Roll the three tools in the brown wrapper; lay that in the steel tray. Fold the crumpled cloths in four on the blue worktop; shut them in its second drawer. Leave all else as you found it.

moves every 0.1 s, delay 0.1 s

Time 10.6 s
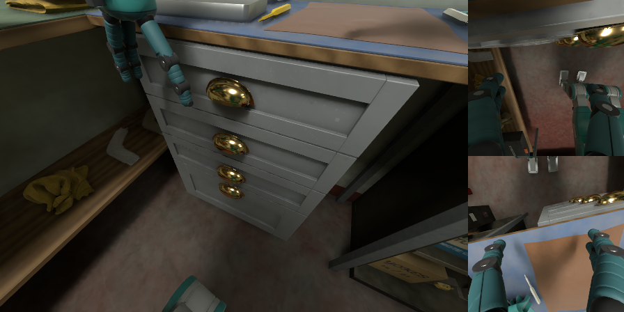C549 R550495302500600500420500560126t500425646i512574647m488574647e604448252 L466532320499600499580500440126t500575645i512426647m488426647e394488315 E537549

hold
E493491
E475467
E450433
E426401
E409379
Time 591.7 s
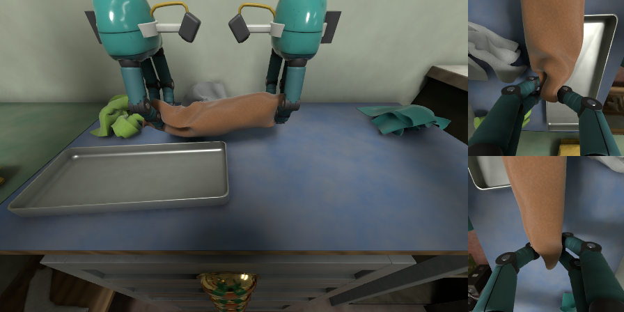C542 R520535313500600500500500600000t500494643i512511643m488505648e588473282 L470536311500600500499500400001t500515645i512496647m488499647e418432279 E500543

B500504500
B500503500
B500503500
B500503500
hold
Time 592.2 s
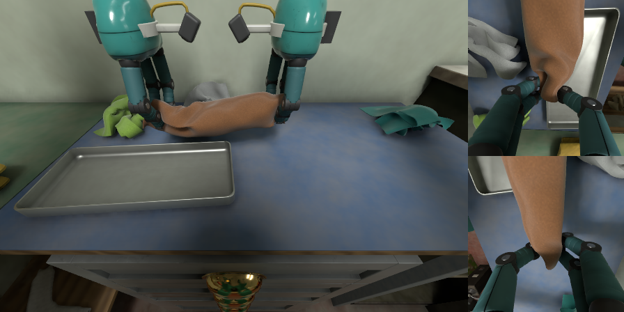C543 R518536314500600500500500600000t500494643i512511643m488505648e586473283 L468537311500600500499500400001t500515645i512496647m488499647e416433280 E500543

B500501500
B500501500
hold
B500501500
hold
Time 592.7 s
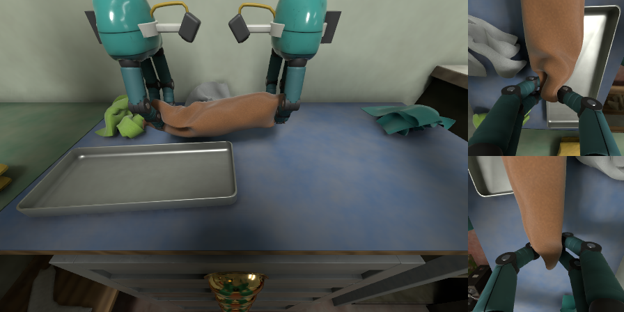C543 R518536314500600500500500600000t500494643i512511643m488505648e586473283 L468537311500600500500500400001t500515645i512496647m488499647e417433280 E500543

hold
B500501500
hold
B500502500
hold
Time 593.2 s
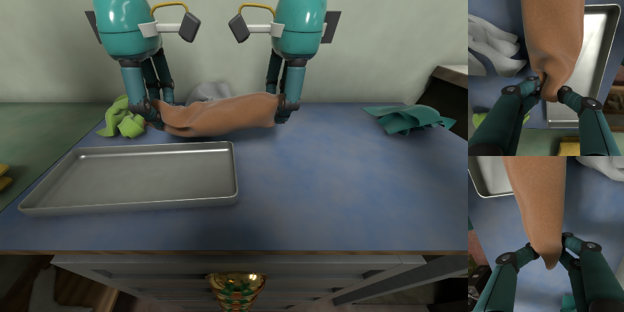C543 R519535314500600500499500600000t500494643i512511643m488505648e587473284 L469537312500600500500500400001t500515645i512496647m488499647e418433280 E500543

B500503500
B500503500
B500503500
B500504500
B500504500
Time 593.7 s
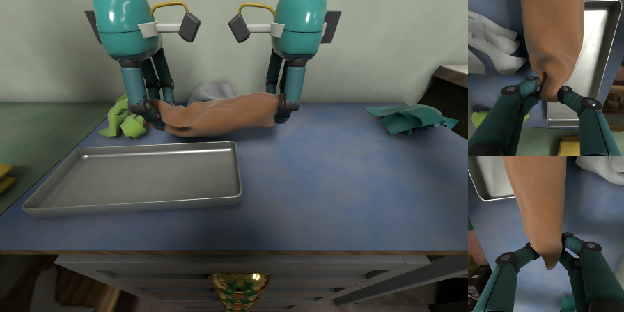C543 R519535314500600500499500600000t500494643i512511643m488505648e586473284 L468537312500600500500500400001t500515645i512496647m488499647e417433280 E500543

B500504500
B500504500
B500505500
B500505500
B500505500
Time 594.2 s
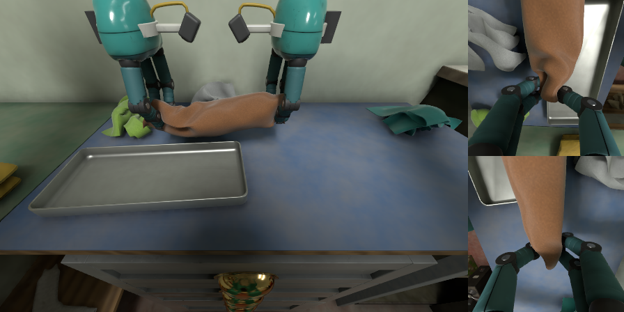C543 R518535315500600500501500600000t500494643i512511643m488505648e585473283 L467537313500600500498500400001t500515645i512496647m488499647e416433282 E500543

B500505500
B500506500
B500506500
B500505500
B500505500
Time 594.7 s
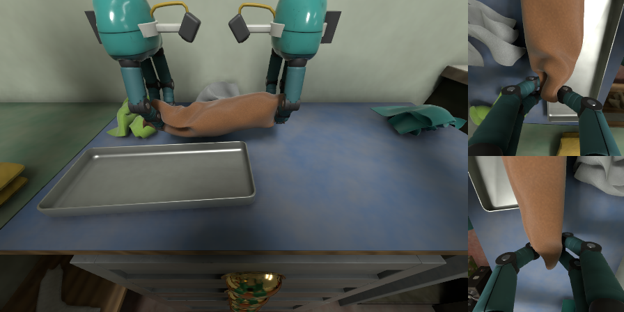C542 R521538312500600500498500600000t500494643i512511643m488505648e589476283 L471539309500600500501500400001t500515645i512496647m488499647e420435277 E500543

B500505500
B500505500
B500505500
B500506500
B500505500
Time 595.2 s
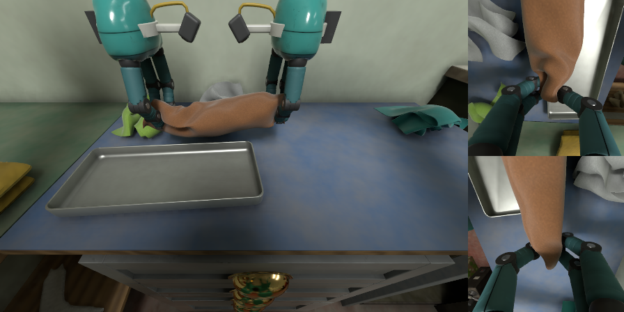C543 R516534314500600500499500600000t500494643i512511643m488505648e584472284 L466536311500600500500500400001t500515645i512496647m488499647e415432280 E500543

B500505501
B500504501
B500504500
B500504499
B500503500
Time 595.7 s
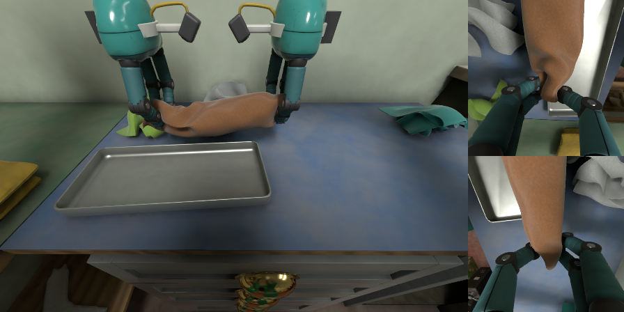C543 R520538316500600500499500600000t500494643i512511643m488505648e589475286 L470539314500600500500500400001t500515645i512496647m488499647e419435282 E500543

B500503500
B500503500
hold
B500502500
hold
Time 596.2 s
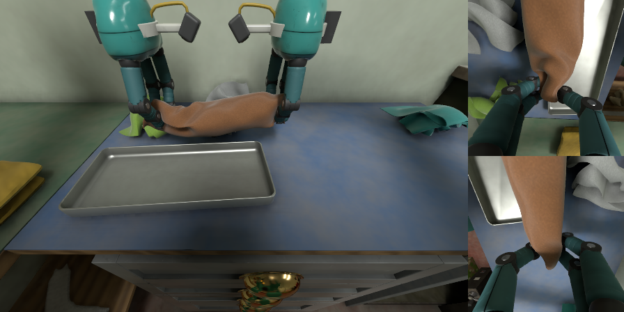C543 R520535314500600500499500600000t500494643i512511643m488505648e588473283 L469536311500600500500500400001t500515645i512496647m488499647e418432279 E500543

hold
hold
hold
B500501500
hold
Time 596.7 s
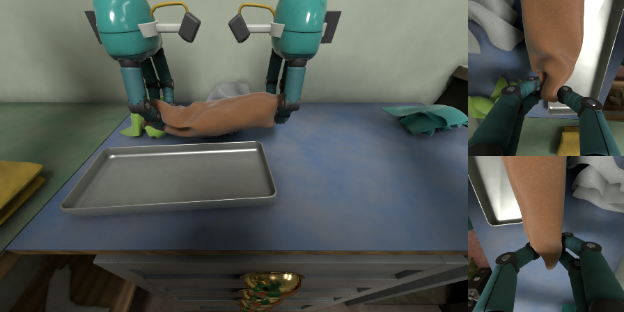C543 R520535314500600500499500600000t500494643i512511643m488505648e588473283 L470536311500600500500500400001t500515645i512496647m488499647e419432279 E500543

B500502500
B500503500
B500503500
B500504500
B500504500
